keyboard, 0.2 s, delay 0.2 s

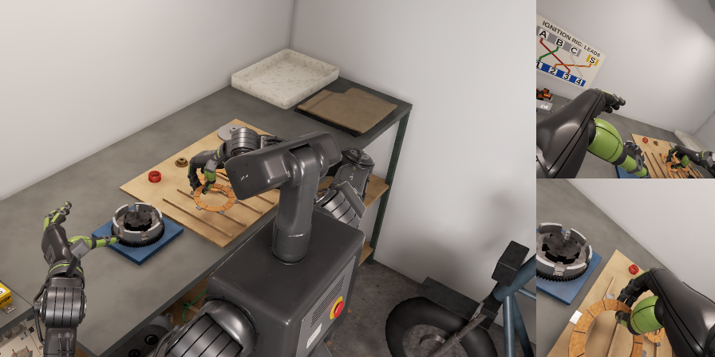R -94 995 1331, -6 100 5, -81 -8 58, 9, tips 15 35 124, 23 58 125, 6 59 125, -10 42 56, -22 42 51. L -282 803 928, 39 24 89, 87 24 -44, 96, tips 15 12 123, 21 -106 124, 4 -106 125, -13 -107 122, -28 -104 102. Base. Camera 1107, 5 58 81, 100 -9 0

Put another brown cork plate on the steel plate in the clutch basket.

R> a31 r29 s6 i5 j6 x9
